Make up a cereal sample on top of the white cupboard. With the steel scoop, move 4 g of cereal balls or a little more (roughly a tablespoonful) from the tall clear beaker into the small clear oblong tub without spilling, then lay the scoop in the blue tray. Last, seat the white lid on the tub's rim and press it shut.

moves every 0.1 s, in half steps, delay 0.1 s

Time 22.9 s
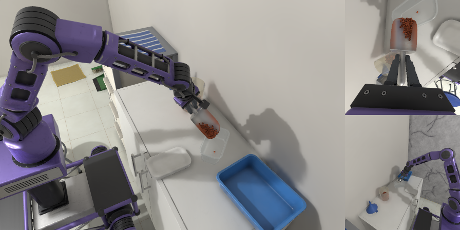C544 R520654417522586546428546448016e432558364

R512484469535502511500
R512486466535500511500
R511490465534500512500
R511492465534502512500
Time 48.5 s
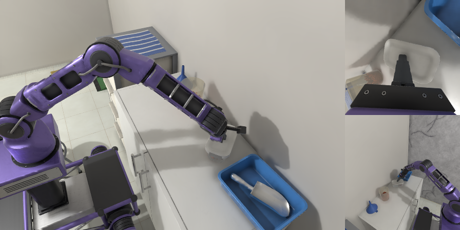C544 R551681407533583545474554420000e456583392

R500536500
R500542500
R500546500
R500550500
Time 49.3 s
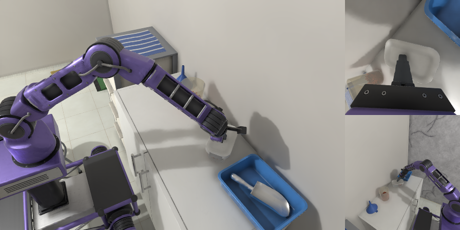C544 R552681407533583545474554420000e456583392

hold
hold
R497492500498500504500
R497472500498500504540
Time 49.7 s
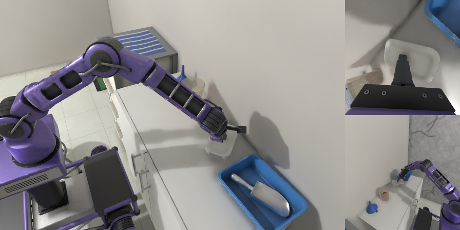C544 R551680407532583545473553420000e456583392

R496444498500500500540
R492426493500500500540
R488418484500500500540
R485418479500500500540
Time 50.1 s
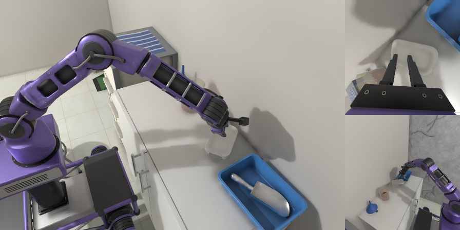C544 R549664404532584545473553420049e451576392

R483424473500500500538
R482432476
R486446481
R491462487
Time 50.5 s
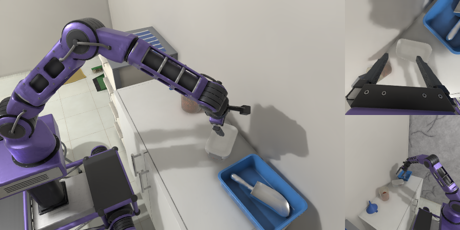C544 R546650400532584544473553420080e445568391

R497482492
hold
hold
hold
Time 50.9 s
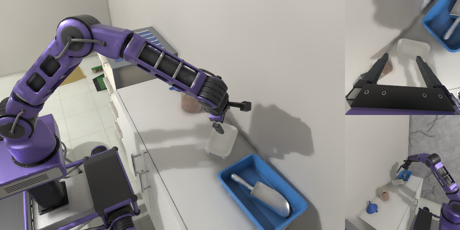C544 R546649399532584545473553420080e444567390

hold
hold
hold
hold
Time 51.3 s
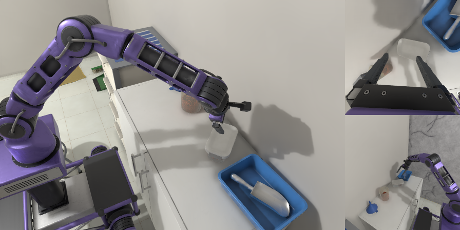C544 R546649399532584545473553420080e444568390

hold
hold
hold
hold
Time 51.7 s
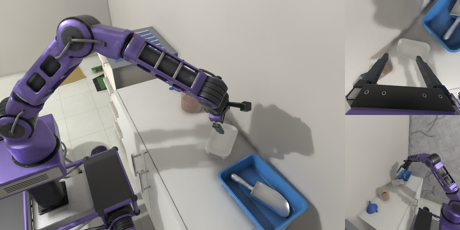C544 R546649399532584545473553420080e444568390

done
